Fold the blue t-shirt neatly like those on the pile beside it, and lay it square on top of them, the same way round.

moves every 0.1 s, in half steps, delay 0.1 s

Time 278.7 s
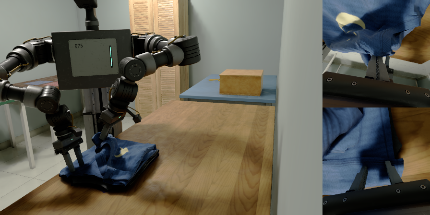C515 R414624493524597491463500407045e342538484 L443593492453586519463501407004e525516513

R514500492498502499500
R517498492
R516498494
R514500492
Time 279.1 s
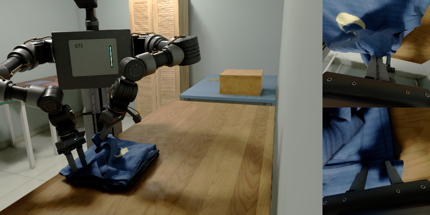C515 R418624491525596490463500407045e345538483 L443593492453586519463501407004e525516513

R510500495
R508500495
hold
hold
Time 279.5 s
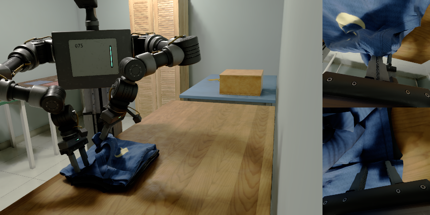C515 R420624490525596490463500407045e347538483 L443593492453586519463501407004e525516513

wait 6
R503500499499498497500
R507500497
R511498498
R515498495
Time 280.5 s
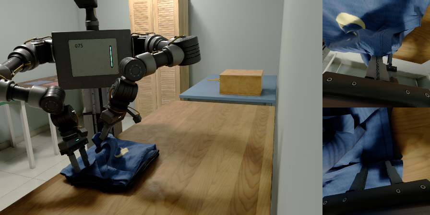C515 R421624490526596490463500407045e346538483 L443593492453586519463501407004e525516513

R516498494499500497500
R518500495
R516500494499500497500
R516500494499500497500
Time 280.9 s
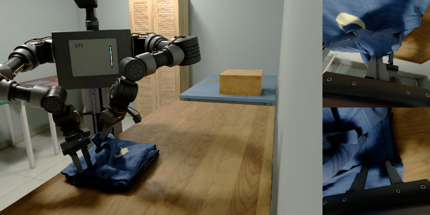C515 R424624488527596489463500407045e348538483 L443593492453586519463501407004e525516513

R516500494
R515498495498500499500
R512498496497500498500
R509500496
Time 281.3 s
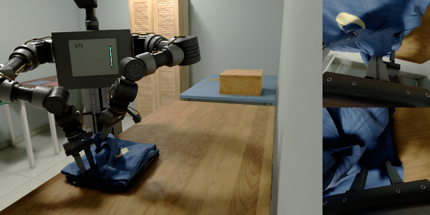C515 R427624487528595489463500407045e350539483 L443593492453586519463501407004e525516513

R504500498
hold
hold
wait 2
R500496500
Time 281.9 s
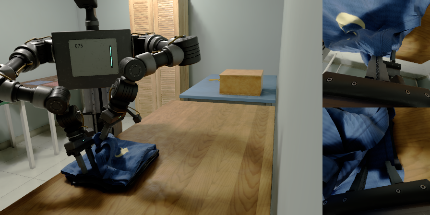C515 R428623486529595488463499407045e351539483 L443593492453586519463501407004e525516513

R497488501e499486497
R494478501e494476494
R491468504502500501500
R482462505
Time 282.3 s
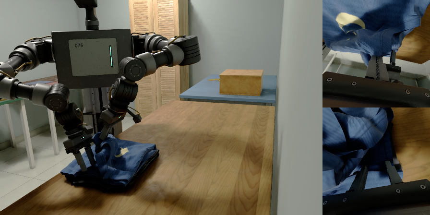C515 R427620487529595488463499407045e351536483 L443593492453586519463501407004e525516513

R474458507
R468458510501500503500
R462460511
R460466510
